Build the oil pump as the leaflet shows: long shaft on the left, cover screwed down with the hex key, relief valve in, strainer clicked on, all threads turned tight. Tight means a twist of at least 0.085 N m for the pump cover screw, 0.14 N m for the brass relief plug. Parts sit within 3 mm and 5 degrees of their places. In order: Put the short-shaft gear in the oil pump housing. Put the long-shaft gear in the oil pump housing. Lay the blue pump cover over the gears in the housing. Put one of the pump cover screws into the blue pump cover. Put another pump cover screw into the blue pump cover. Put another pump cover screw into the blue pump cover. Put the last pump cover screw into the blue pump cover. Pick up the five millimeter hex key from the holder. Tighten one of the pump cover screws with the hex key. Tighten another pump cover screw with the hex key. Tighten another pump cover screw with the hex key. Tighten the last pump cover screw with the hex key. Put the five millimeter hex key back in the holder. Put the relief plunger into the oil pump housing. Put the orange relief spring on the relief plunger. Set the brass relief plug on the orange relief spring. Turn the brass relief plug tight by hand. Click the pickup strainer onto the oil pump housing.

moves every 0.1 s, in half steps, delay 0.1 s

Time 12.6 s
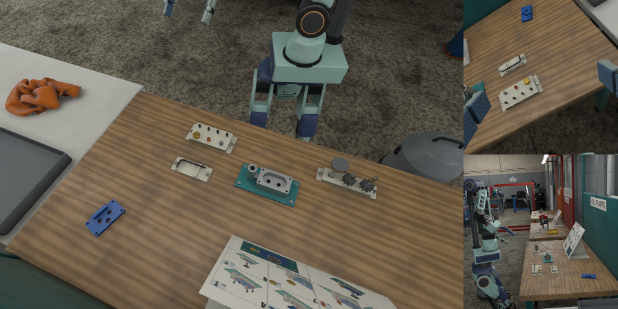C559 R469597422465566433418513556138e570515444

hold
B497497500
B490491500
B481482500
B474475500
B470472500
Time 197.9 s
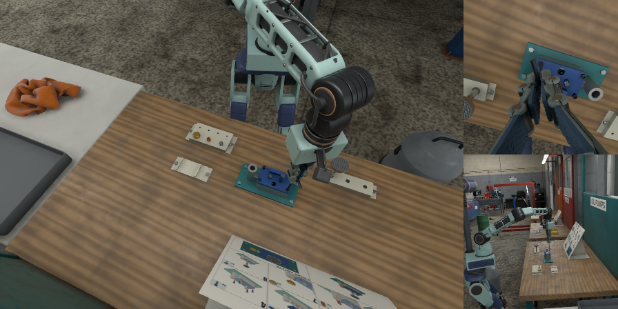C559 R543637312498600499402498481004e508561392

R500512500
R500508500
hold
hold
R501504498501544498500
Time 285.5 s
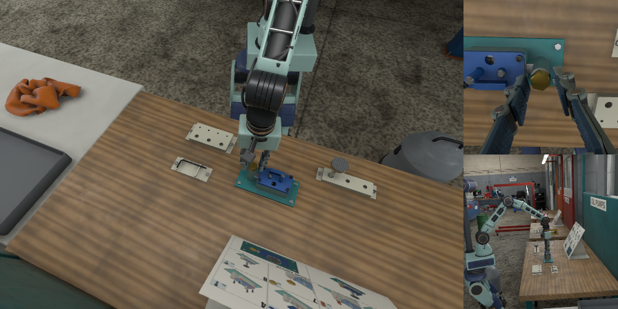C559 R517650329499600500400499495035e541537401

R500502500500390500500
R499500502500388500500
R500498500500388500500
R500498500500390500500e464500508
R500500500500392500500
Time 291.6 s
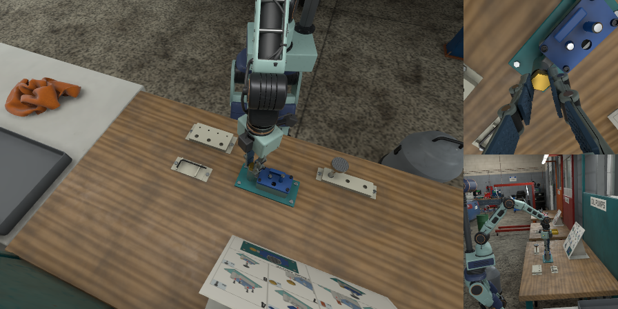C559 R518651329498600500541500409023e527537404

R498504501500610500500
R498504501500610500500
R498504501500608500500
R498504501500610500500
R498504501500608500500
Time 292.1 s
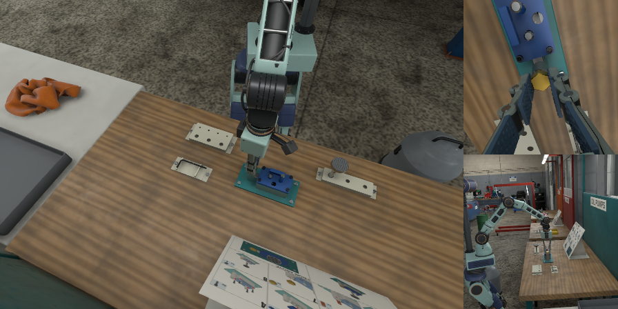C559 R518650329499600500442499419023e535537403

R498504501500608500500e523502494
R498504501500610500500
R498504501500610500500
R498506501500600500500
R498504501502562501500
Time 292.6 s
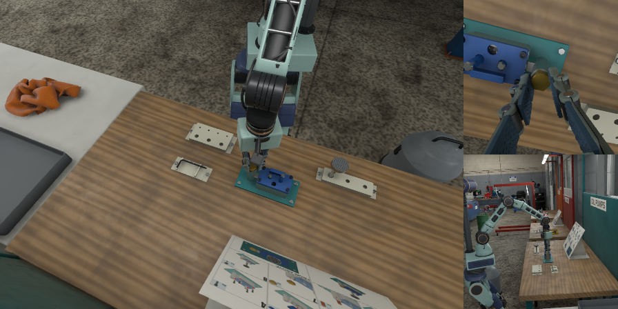C559 R518650329499600500400499497023e541537401

hold
hold
R498504501499500502500
hold
hold
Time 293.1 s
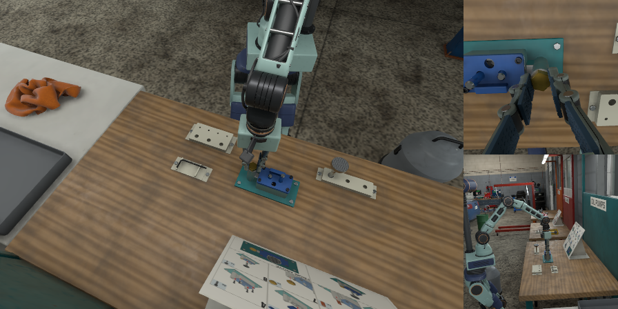C559 R518650329499600499401499516023e543538401

R500500500500500500500
hold
hold
hold
R500500500500500500512
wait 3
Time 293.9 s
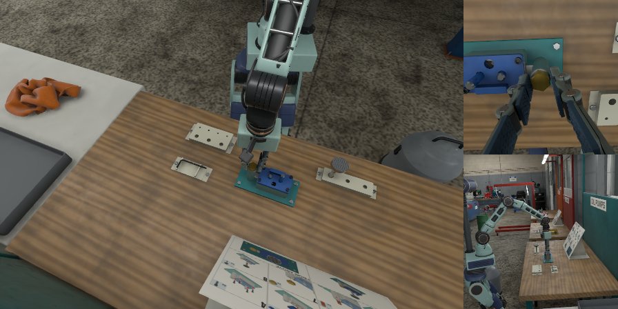C559 R518650329499600499401499516032e543538401

R500500500500496500500
R500502500502460501500
R498504501502416501500
R498504501500394500500
R500500500500390500500
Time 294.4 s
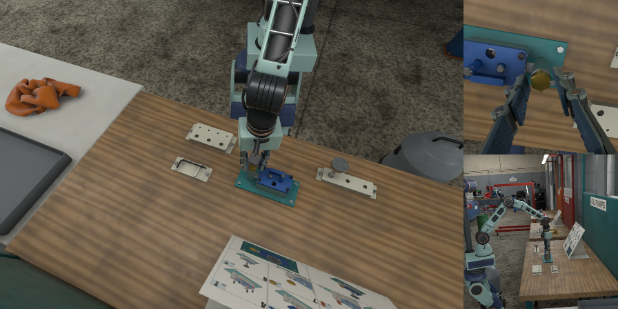C559 R517651329498600500401498485035e541538401

R500498500500390500500
R500500500500388500500
R500500500501390498500
R500500500501390498500e463502506
R500500500500388500500
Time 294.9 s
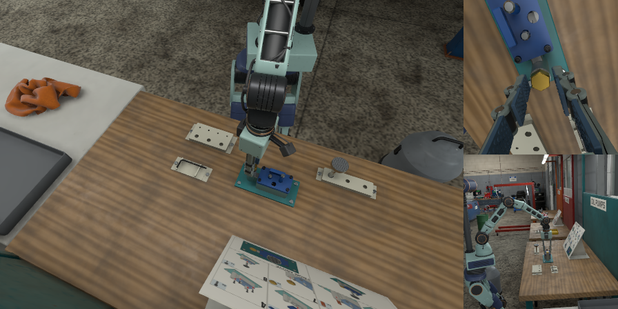C559 R517651329498600500463499407035e534537403

R500500500500392500500
R500500500500392500500
R498500499500390500500
R500500500500390500500
R500500500500390500500e463508506
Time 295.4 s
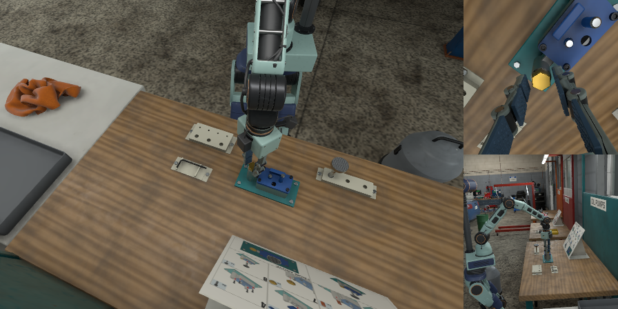C559 R517651329498600500562501422035e526538404

R500500500500390500500
R498500499500388500500
R502500501500390500500
R500500500502390501500
R500500500502390501500
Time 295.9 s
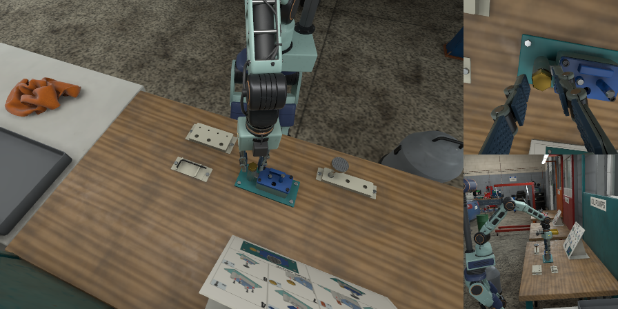C559 R517651329498600499599502515035e517540406

R500500500501392498500
R499500502501390498500e460516507
R498500499500390500500
R500500500500388500500
R500500500498390499500
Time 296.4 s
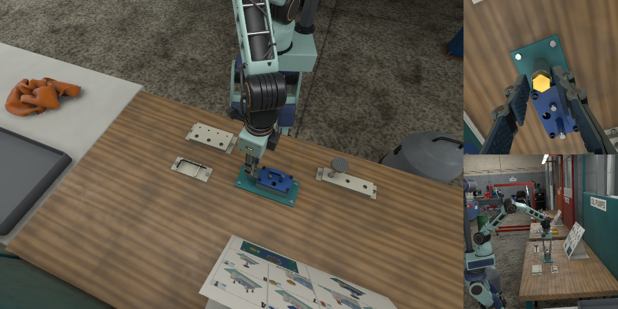C559 R517651329498600500526500596035e506545407

R500500500498390499500
R500500500500390500500e465524504
R500500500500390500500
R498500499500392500500
R500498500500390500500
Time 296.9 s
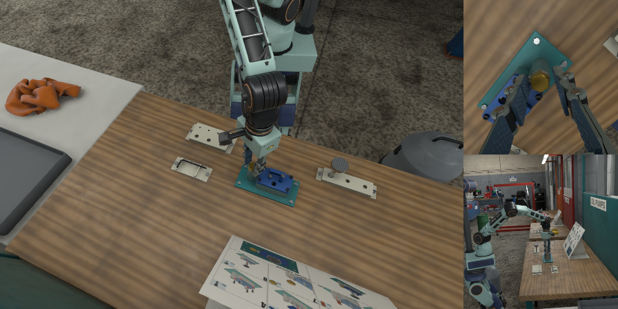C559 R517651329499600500429499571035e498551408

R500500500500394500500
R498500499500428500500
R500500500498470499500
hold
R500500500500500500478
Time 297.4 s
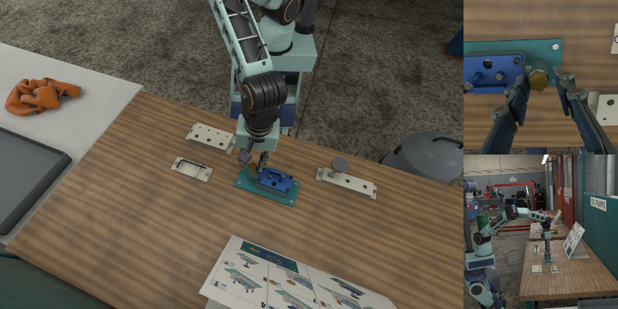C559 R517651328499600500401499515035e494554408

hold
hold
R498500501
hold
hold
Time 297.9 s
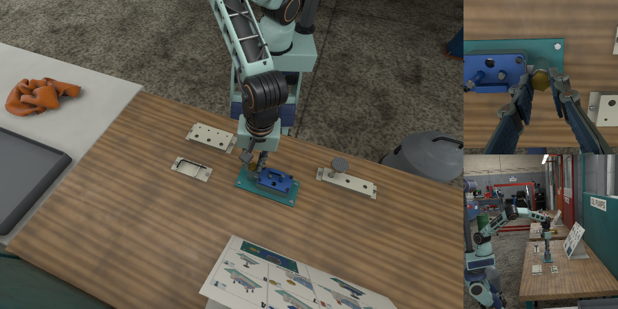C559 R518651328499600500401499515023e494554408

hold
hold
R496500501499512502500
R495500503499526502500e502498501
R496500501502558501500
R496500501502592501500
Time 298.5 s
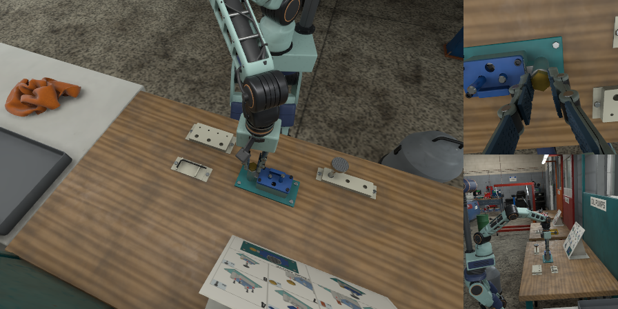C559 R518651328499600500404499529023e494554408

R496500501501606502500
R498502501502608501500
R498502501502608501500
R498502501502608501500e528480496
R498502501502610501500
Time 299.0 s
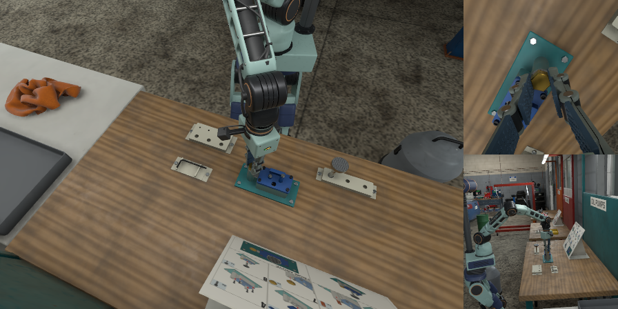C559 R517651329499600499481500598023e503546408

R498502501502610501500
R498502499502608501500
R498502499502608501500e529488494
R498502499502608501500
R498502499502608501500
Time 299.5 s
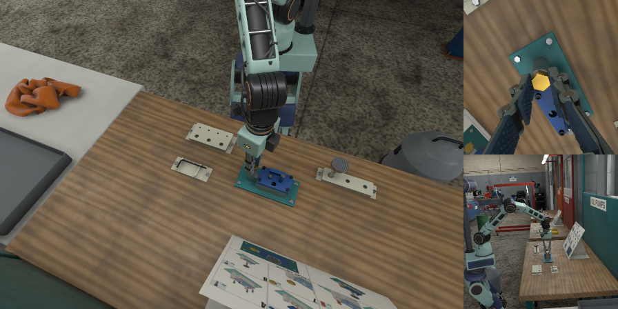C559 R517651329499600499567501574023e510542407

R498502499502606501500
R498504499502606501500
R498504499500608500500
R498504499500608500500e523494494
R498504499500608500500
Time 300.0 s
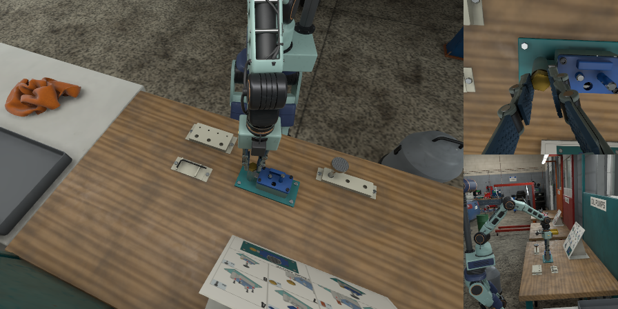C559 R518651329498600500598502482023e519539406

R496504499500608500500
R496504499500606500500
R496504499500606500500
R496504499500608500500
R496504501500608500500
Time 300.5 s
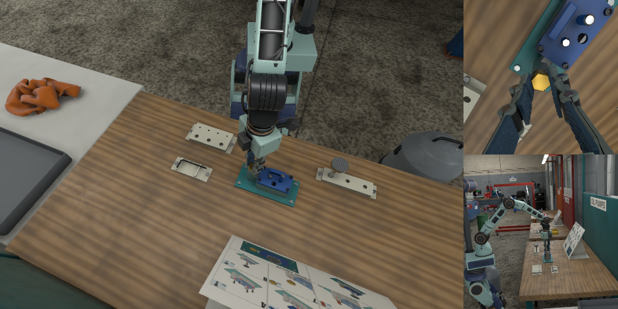C559 R518651329498600500536500407023e527537404

R496504501500608500500e523500494
R496504501500608500500
R496504501500608500500
R496506501500608500500
R498506501500608500500
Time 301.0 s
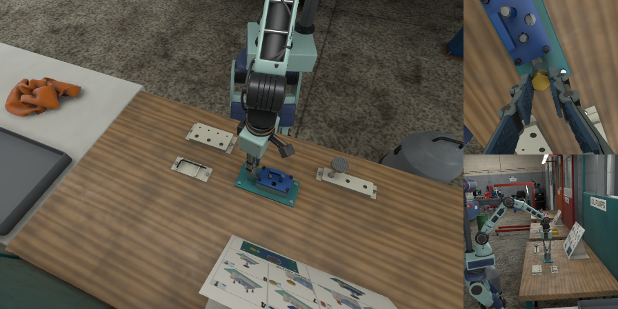C559 R518651328499600500439499420023e534537403

R498506501502602501500
R498506501502574501500
R498506501501544502500
R498506501501532502500
R498506501500530500500e501502498
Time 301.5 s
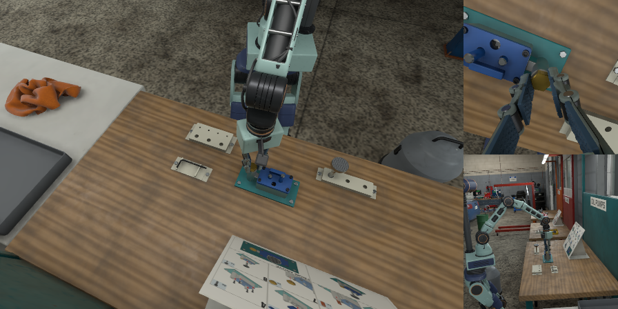C559 R518651328499600500402499481023e541538401

R498506501500528500500
R498506501502528501500
R498506501502530501500
R498506501500530500500
R497506503502528501500e525506493
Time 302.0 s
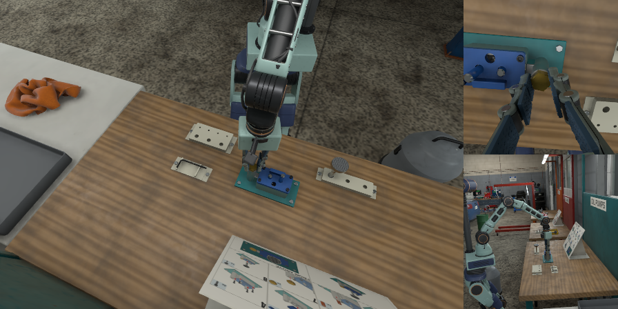C559 R518651328499600499400499509023e543538401

R498506501502528501500
R498506501500522500500e523506494
R498506501500514500500
R500500500500498500500
hold
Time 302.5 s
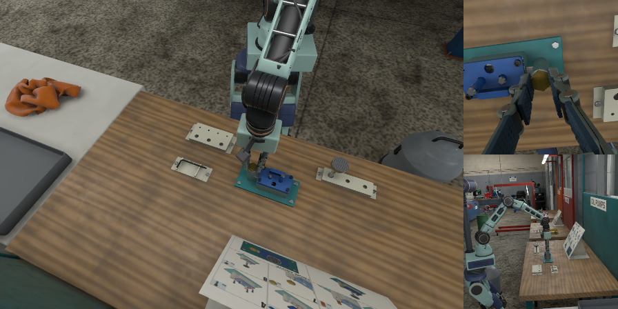C559 R518651328499600499403499524023e548539400

hold
hold
hold
R500500500500498500513
hold
hold
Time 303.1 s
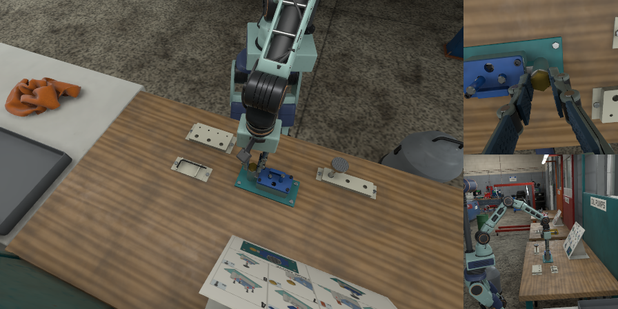C559 R518651328499600499403499523034e548539400

hold
R500498500
R506478500498500499500
R516458503494500500508e528480525
R551462511484498504500e559464547
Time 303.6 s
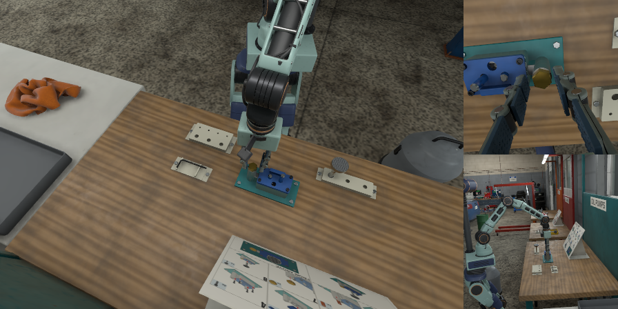C559 R519646329499600497403500522036e550536402

R587480515473496507515e577454571
R607490519465496506500e578454588
R609490520462496508508e558458594
R605490519465496506500e542464590
R597492518469496505500e547478574
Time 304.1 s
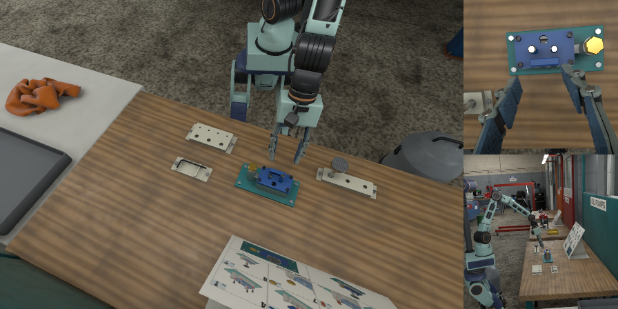C559 R543642333495595469402500519059e565527420

R589494516471496506508e556490565
R594494515469494505500e562498566
R597492516467494505508e566506567
R593492517469496505500
R589492516471496506503
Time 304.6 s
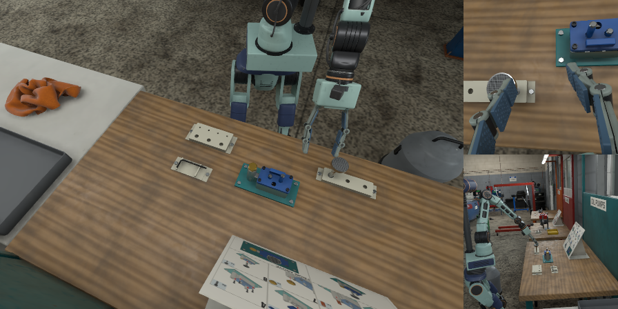C559 R569641337492582443401501515072e580524440

R575494514476496503500
R557496511480498503500e528508527
R532498505489498503500
R512500503
hold
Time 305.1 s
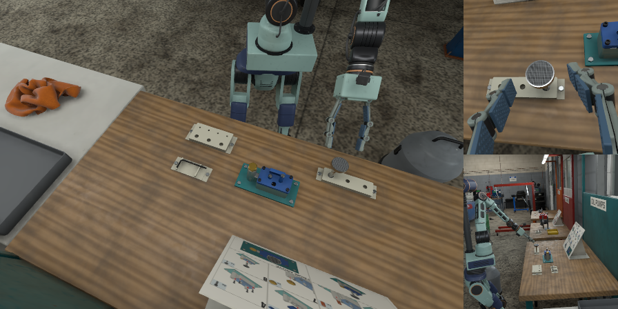C559 R584639340491570429401499512075e591527450

hold
R500520487501500498489
R501538475502500499485e478502433
R500546465503500497500e475506422
R499544466e476510424
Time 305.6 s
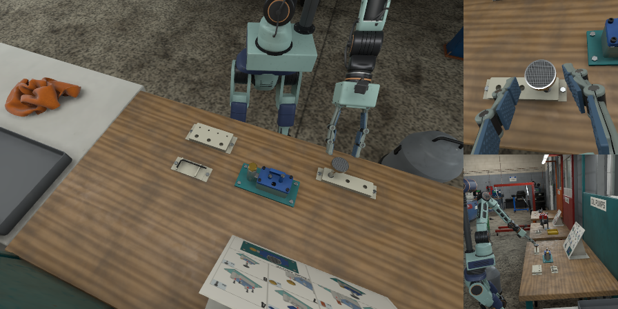C559 R584645336491570430401500512060e589527443

R499534475e478510439
R499526481e482508455
R500512492e488502476
R501502498e494500492
Re496498499
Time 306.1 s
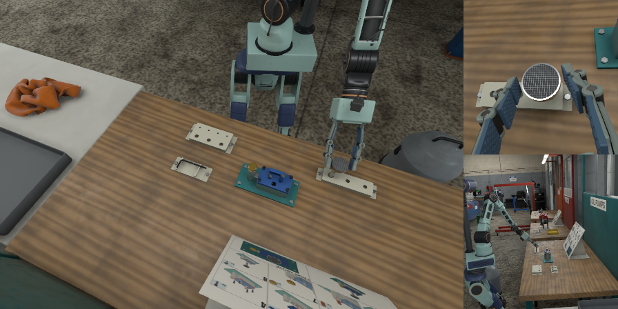C559 R584651330492571430401501512060e585530429

R500500500500500500479
hold
hold
hold
hold
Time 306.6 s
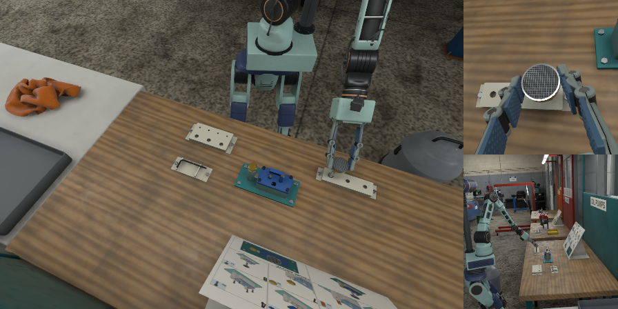C559 R584651330492570430401501512048e585530429

hold
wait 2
R500484500e489492509
R500466500e483482522
R497450497e491482537
R494444492e511488549
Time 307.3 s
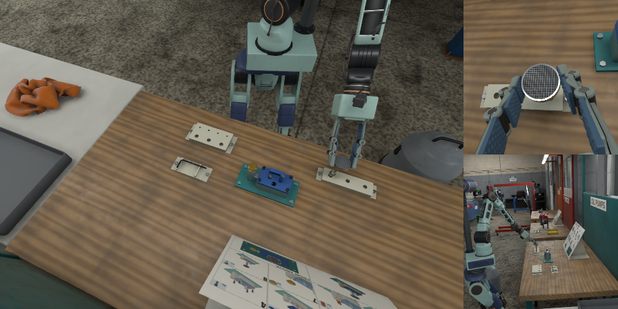C559 R584646330492571430401501512047e583528431

R493450489e526498547
R491456487499502502500e543510544
R487462486e578532548
R492458483e590544548
R486442475e563538533
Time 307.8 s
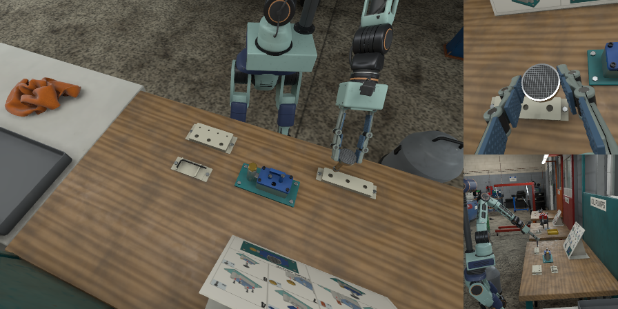C559 R582633327492571430401501512047e597532446

R464434466499500502500e534524512
R443446460e493498481
R425470457e459478456
R413488462
R408496473498500501500
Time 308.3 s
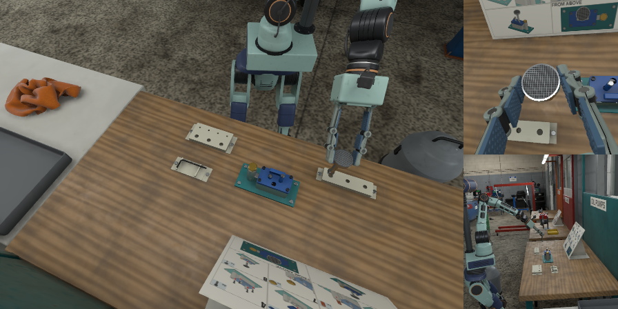C559 R568622318491571430401500512047e598533443

R405496484
R404500494499500502500
R412514509
R419532526e447486482
R436548527502500501500e494508471
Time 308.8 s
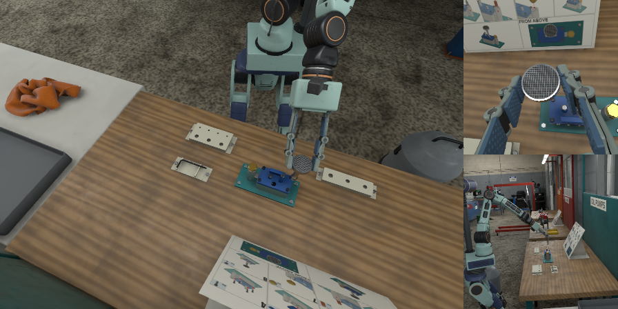C559 R543624317491570430401499512047e575524433

R452560513501500502500e529530450
R472558502
R487548500
R496528501
hold
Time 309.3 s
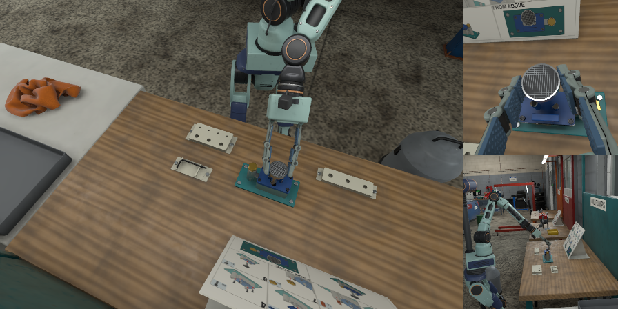C559 R534638319490571430401498512047e581531422

hold
hold
R502500501
R504502499
R507506498499500498500
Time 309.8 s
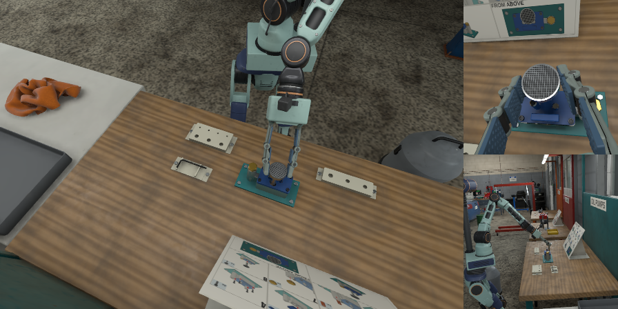C559 R534638319490571430401498512047e582532421

R507508498499500496500
R502510499
R502510501
R500510500
R500508500
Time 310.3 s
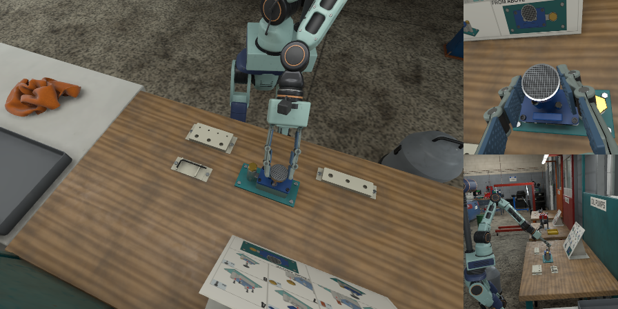C559 R535640319491570430401500512047e583534419

hold
R500500500
hold
hold
hold
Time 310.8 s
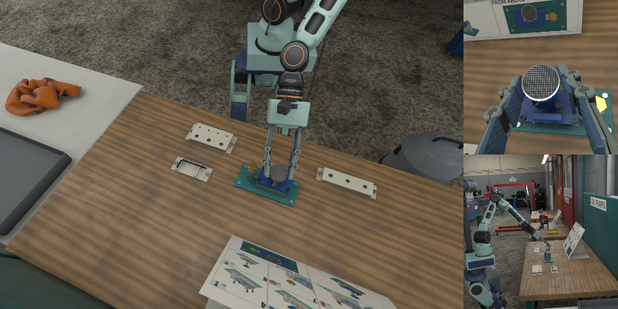C559 R535640319491571430401500512047e583534419

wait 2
R502508501
R502516501
R502522501
R502526499
R502528499
R502528499
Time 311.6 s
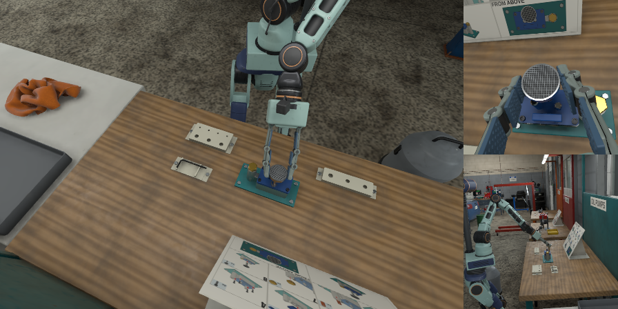C559 R534641319491569428401501513048e585536418

hold
hold
R502516501
R502506501
R504500499
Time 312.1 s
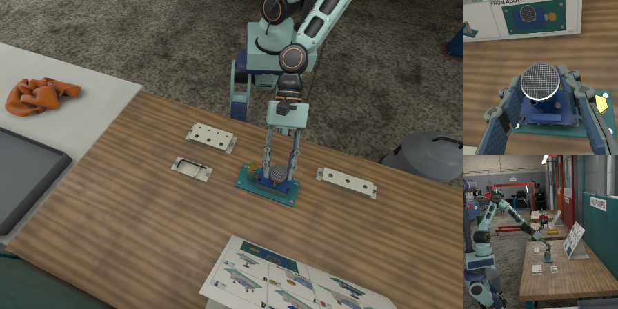C559 R534642319491569428401500513047e586536417

R504496499
hold
hold
R500500500500500500500
hold
hold
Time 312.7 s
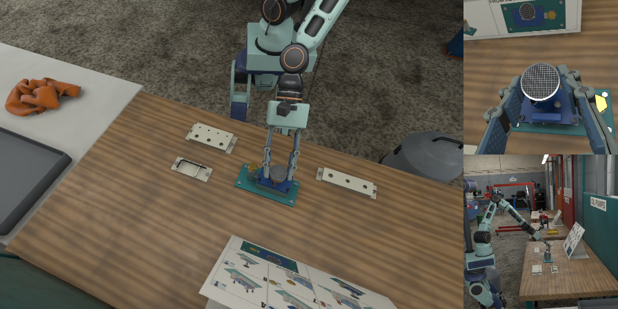C559 R534642319491571430401500513047e584535418

hold
R502500501500500500515
hold
hold
hold
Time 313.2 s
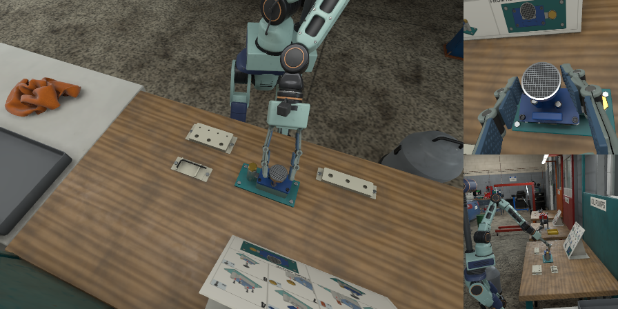C559 R535642319491571430401500513062e584535418

R498498499
R500476506
R504450514
R506430529500498500500
R507422540
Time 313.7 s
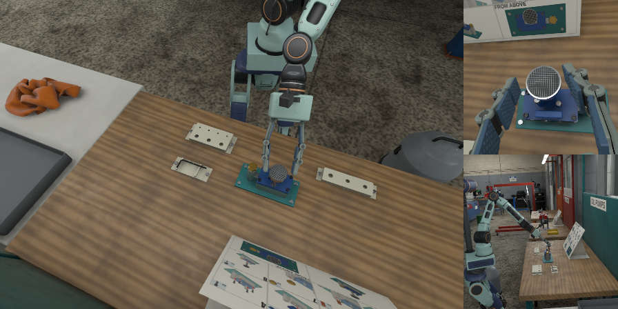C559 R535634321491571430401500513062e580530424

R504440537500500500500
R501464523
R504482514
R504482514
R502480515e466492530
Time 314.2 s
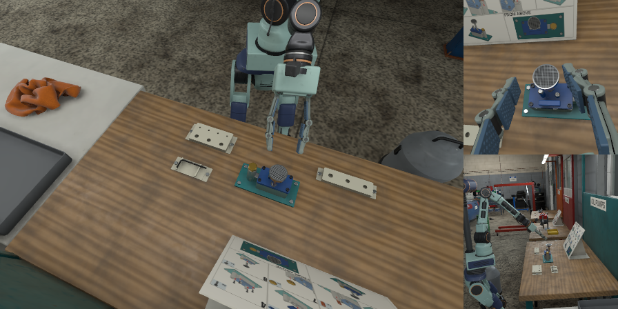C559 R536623328491571430401500513062e560518443

R503478511e488494528
R503478511500500500500e504496528
R502478515e514498529
R501480517e525500528
R502478515e534502527
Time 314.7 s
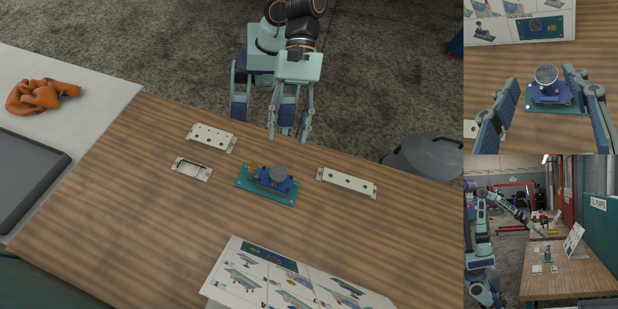C559 R537617333491571430401500513062e558516452

R503480511e531502522
R500488506e517502511
Re506500502
hold
hold
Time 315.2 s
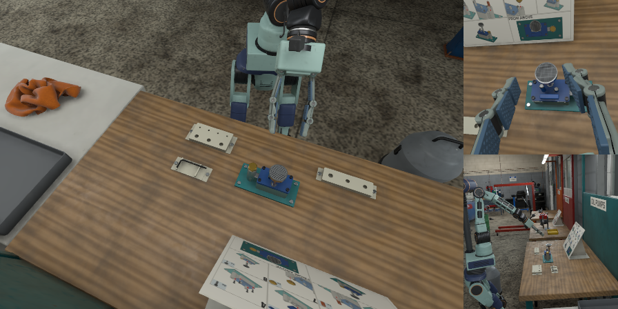C559 R537614334491571430401500513062e562517455

hold
hold
hold
hold
hold
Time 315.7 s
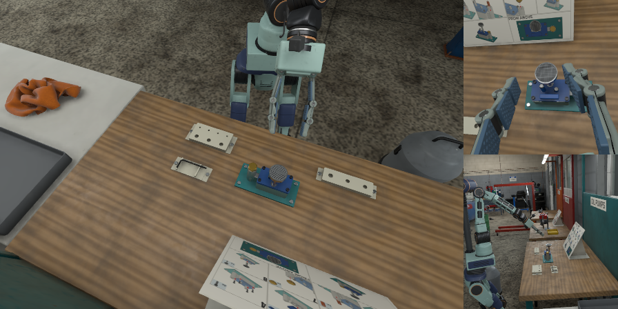C559 R537614334491571430401500513062e562516455

hold
hold
